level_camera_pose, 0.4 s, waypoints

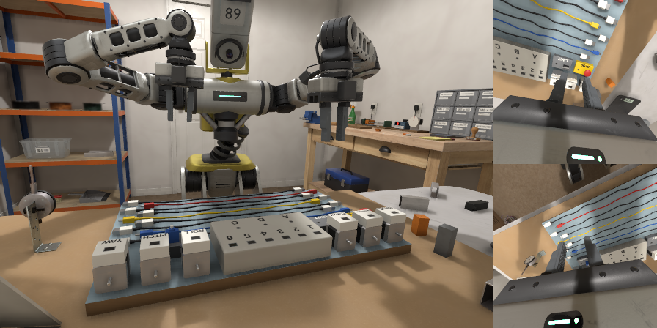R -165 33 655, -3 100 -4, 99 4 13, 35. L 195 60 575, 5 100 -2, 93 -4 37, 30. Base. Camera 285, 1 22 97, 100 -3 0
R459508414497600496599504513035 L549515394505600498593496537030 B500500500

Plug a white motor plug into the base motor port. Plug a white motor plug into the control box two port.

R455519395485598484597510476025 L551523394522597495570488570019
